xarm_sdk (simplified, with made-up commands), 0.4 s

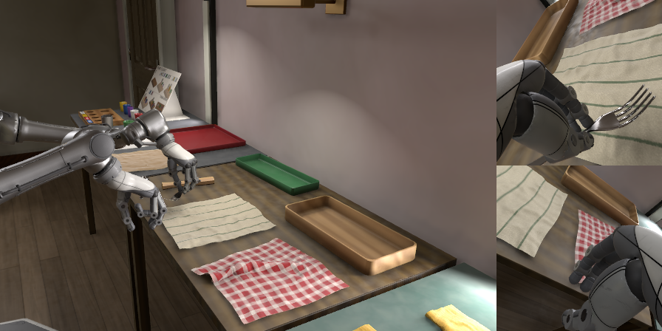R 520 -440 138, 0 0 -100, 100 0 0, 32, tips 15 27 135, 25 75 135, 6 74 135, -11 44 71. L 692 -106 73, 3 -4 -100, -71 70 -5, 4, tips 17 -40 134, 26 -60 135, 6 -60 135, -11 -45 62. Base. Camera 426 -1424 626, 33 88 -34, 94 -35 1
right.set_servo_cartesian([520.1, -439.6, 137.6, -179.8, 0.0, 90.0])
right.set_gripper_position(259)
right.move_thumb(14.6, 26.6, 134.5)
right.move_index(25.4, 74.6, 135.3)
right.move_middle(6.4, 74.2, 135.5)
right.move_ring(-10.8, 43.6, 71.3)
left.set_servo_cartesian([692.4, -105.8, 72.5, -177.2, -0.1, -134.4])
left.set_gripper_position(30)
left.move_thumb(16.8, -40.0, 134.2)
left.move_index(25.5, -59.8, 135.3)
left.move_middle(6.4, -59.8, 134.9)
left.move_ring(-11.0, -45.5, 61.8)
base.move(0.0, 0.0, 0.0)

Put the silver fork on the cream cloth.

right.set_servo_cartesian([520.2, -439.7, 137.5, -179.9, 0.0, 90.0])
right.move_thumb(14.2, 26.8, 134.5)
right.move_index(25.5, 74.8, 135.9)
right.move_middle(6.4, 74.3, 135.5)
right.move_ring(-10.9, 43.6, 72.0)
left.set_servo_cartesian([682.8, -142.9, 70.5, -177.4, 0.1, -118.0])
left.set_gripper_position(0)
left.move_thumb(15.8, -47.1, 132.1)
left.move_index(25.0, -57.0, 133.8)
left.move_middle(6.2, -57.4, 133.8)
left.move_ring(-11.0, -45.5, 61.7)
